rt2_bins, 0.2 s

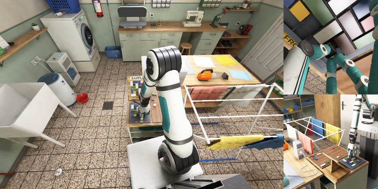R 452 40 53, 0 -1 -100, -20 -98 0, 11, tips 0 -15 146, 89 -29 145, 8 10 146, -6 11 145, -89 -29 145. Base. Camera 16 169 885, 61 -15 -78, -24 -97 0

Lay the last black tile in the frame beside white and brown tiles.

0 128 128 128 128 128 128 255 128 128 128 128 128 128 128 128 128 128 128 128 128 128 128 128 128 128
